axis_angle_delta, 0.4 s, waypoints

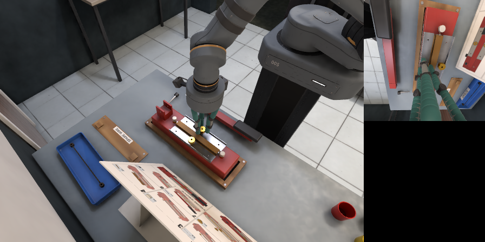R 398 -103 87, -1 0 -100, 64 77 0, 20. Base. Camera 724 129 665, -42 -42 -80, -68 74 -3

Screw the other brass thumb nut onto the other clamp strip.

position: 0.0 0.0 -0.1; rotation: 0.00 -0.01 1.00 0.5; gripper: 3.5
base: 0.0 0.0 0.0
